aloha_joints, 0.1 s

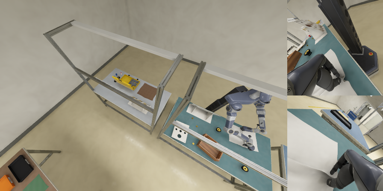R joints 13 52 -82 56 51 -36 3, 576 37 837, 3 3 -100, 72 69 4, 14, tips 15 9 125, 20 32 118, 6 44 71, -10 40 63, -21 39 57. L joints 53 44 -93 79 83 -92 -107, 340 147 837, -3 -3 -100, 72 70 -5, 0, tips 15 -26 124, 19 -39 121, 6 -44 69, -10 -40 61, -21 -39 55. Torso joints 671. Base. Camera 305 -1440 2501, -51 10 -86, 23 97 -3
[0.925, 0.765, -1.617, 1.378, 1.445, -1.598, -1.875, 0.00, 0.015, -0.026, 0.124, 0.019, -0.039, 0.121, 0.006, -0.044, 0.069, -0.010, -0.040, 0.061, -0.021, -0.039, 0.055, 0.219, 0.909, -1.439, 0.984, 0.899, -0.626, 0.059, 0.14, 0.015, 0.009, 0.125, 0.020, 0.032, 0.118, 0.006, 0.044, 0.071, -0.010, 0.040, 0.063, -0.021, 0.039, 0.057, 0.671, 0.000, 0.000, 0.000]

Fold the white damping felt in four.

[0.923, 0.764, -1.615, 1.374, 1.448, -1.599, -1.877, 0.00, 0.017, -0.047, 0.118, 0.021, -0.028, 0.115, 0.006, -0.044, 0.066, -0.010, -0.041, 0.058, -0.021, -0.040, 0.054, 0.222, 0.901, -1.439, 0.981, 0.894, -0.608, 0.057, 0.00, 0.016, 0.031, 0.121, 0.021, 0.029, 0.116, 0.006, 0.044, 0.068, -0.010, 0.040, 0.060, -0.020, 0.040, 0.055, 0.671, 0.000, 0.000, 0.000]
